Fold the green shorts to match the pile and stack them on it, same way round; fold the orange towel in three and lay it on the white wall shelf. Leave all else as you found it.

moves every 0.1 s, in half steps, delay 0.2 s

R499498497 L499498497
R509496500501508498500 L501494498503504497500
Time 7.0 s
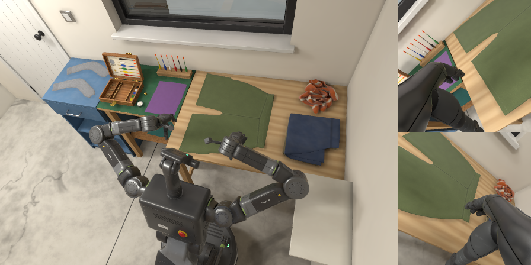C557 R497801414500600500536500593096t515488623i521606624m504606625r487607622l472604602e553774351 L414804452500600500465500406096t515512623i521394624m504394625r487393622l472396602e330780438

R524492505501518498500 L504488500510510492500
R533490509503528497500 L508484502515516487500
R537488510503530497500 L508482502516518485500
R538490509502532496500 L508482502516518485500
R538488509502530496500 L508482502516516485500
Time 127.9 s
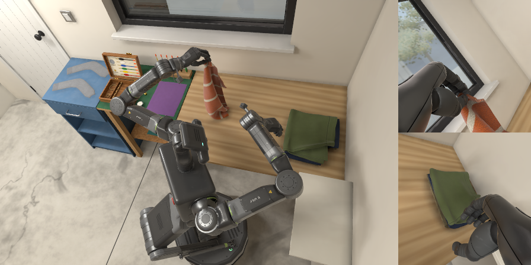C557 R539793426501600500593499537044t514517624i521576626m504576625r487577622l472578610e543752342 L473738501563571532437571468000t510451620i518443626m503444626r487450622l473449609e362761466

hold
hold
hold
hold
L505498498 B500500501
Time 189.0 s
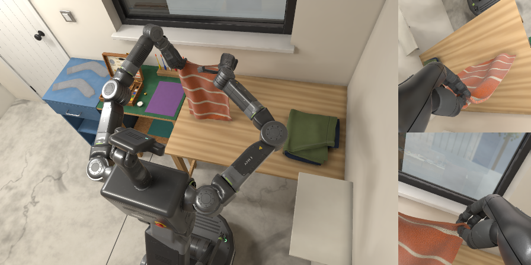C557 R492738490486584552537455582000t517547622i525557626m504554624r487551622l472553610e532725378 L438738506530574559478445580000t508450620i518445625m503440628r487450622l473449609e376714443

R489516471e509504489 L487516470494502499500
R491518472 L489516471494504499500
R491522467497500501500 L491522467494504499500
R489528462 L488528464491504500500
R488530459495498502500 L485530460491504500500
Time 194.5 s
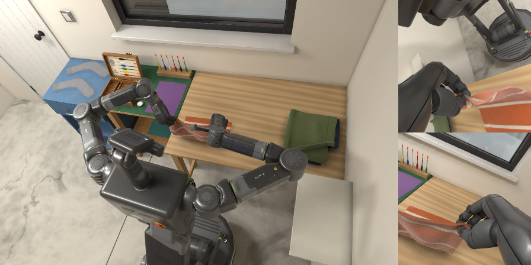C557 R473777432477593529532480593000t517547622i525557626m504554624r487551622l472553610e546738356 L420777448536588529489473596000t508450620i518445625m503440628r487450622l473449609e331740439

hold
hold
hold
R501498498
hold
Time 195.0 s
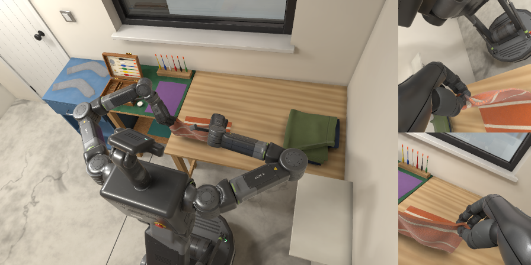C557 R473777431477593529532480593000t517547622i525557626m504554624r487551622l472553610e546738356 L420777448536588529489473596000t508450620i518445625m503440628r487450622l473449609e331740439

hold
hold
hold
hold
hold
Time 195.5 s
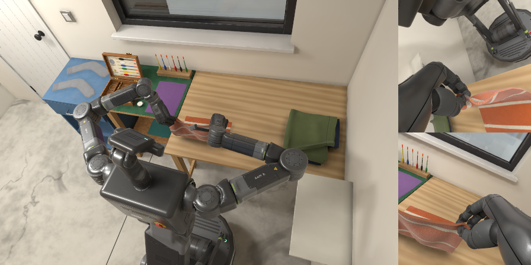C557 R474777432477593529532480593000t517547622i525557626m504554624r487551622l472553610e546738356 L420777448536588529489473596000t508450620i518445625m503440628r487450622l473449609e331740439

hold
hold
hold
hold
hold
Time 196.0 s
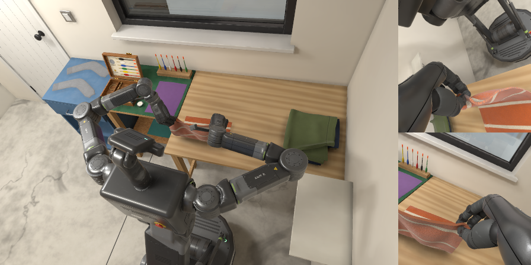C557 R474777432477593529532480593000t517547622i525557626m504554624r487551622l472553610e546738356 L420777448536588529489473596000t508450620i518445625m503440628r487450622l473449609e331740439

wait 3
R499514493 L499514493
R496530489497500501500 L497530488497502501500
R497540488 L496538485496502500500
R497538488497498501500 L496536485
R497538488 L496538485496502498500e494512495
R498538486497500501500 L496538485
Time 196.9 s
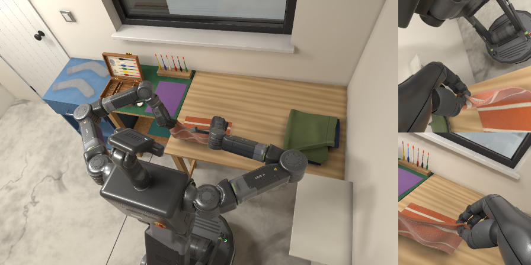C557 R473782430476593527532481593000t517547622i525557626m504554624r487551622l472553610e546741355 L419782446536589528490474596000t508450620i518445625m503440628r487450622l473449609e330743439

R498538486497500501500 L495538487496502500500
R497538488 L496538485
R497538488497498501500 L496538485496502500500
R497538488495498502500 L496538485496502500500
R499538488493498501500e501510498 L496538485494502499500
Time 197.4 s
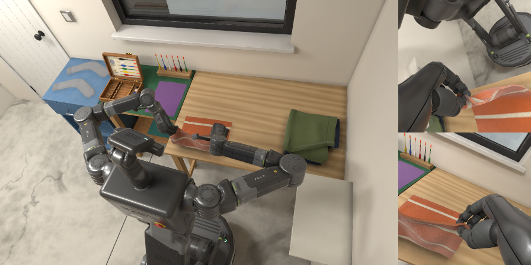C557 R472793427475594525531483594000t517547622i525557626m504554624r487551622l472553610e546748353 L418793443537590524492477597000t508450620i518445625m503440628r487450622l473449609e328748437

R497540488493498501500e500510500 L496538485494502499500e499516497
R497540488495498502500 L496540485494502499500
R497538488495498502500 L497536488494502499500
R499542493493498501500 L497542492493504501500
R501544498493498501500 L499546497493504501500
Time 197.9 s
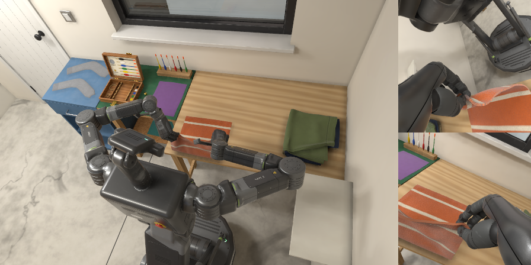C557 R472803424473594520529489595000t517547622i525557626m504554624r487551622l472553610e546751352 L418803439538591519493483598000t508450620i518445625m503440628r487450622l473449609e328752436

R503546503492496503500 L500546500491504500500
R503546503490496502500 L501546503491504500500
R503542508490496502500e495506511 L502542505491504500500
R504538511493498501500e493504515 L504538511493502501500
R505534513493498501500 L505534513495502502500
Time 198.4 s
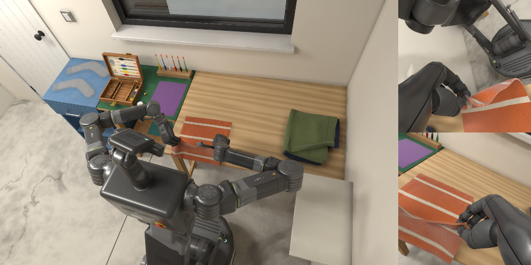C557 R472814424472595513527495596000t518547622i525557626m504554624r487551622l472553610e545755353 L418814439537592511496489599000t508450620i518445625m503440628r487450622l473449609e330758436

R503534512491498500500 L505534513495502502500
R502534514491498500500 L503536512495502502500
R505532513494498499500 L503534512495502502500e522514504
R504530515494498499500 L504532515495502502500e526512505
R506530516493498501500 L506528516493502501500e528512506
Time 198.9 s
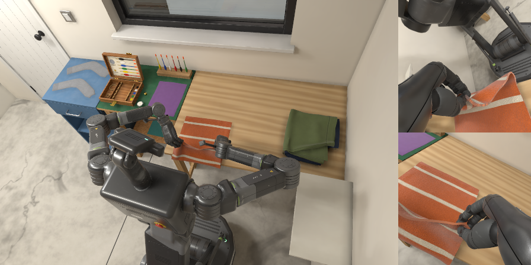C557 R473824428471595505525503597000t518547622i525557626m504554624r487551622l472553610e543756357 L419824442536593505499495600000t508450620i518445625m503440628r487450622l473449609e335763437

R505528518493498501500 L506528516493502501500
R506528516491498500500 L506528516493504501500
R505526518491498500500 L506528516495504502500
R506526516494498499500 L503526517495502502500
R502516510 L502516510
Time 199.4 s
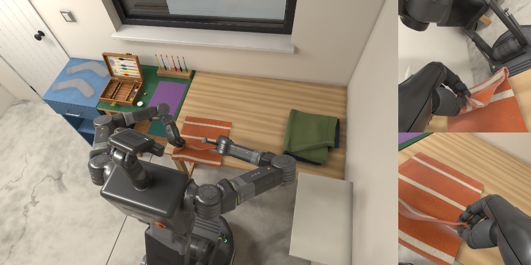C557 R475833432470595497523511597000t517547622i525557626m504554624r487551622l472553610e540758362 L420833447535594497502502600000t508450620i518446625m503440628r487450622l473449609e344767438

L501506503497500501500
R499498497500500500500 L499498497
R499496497
hold
hold
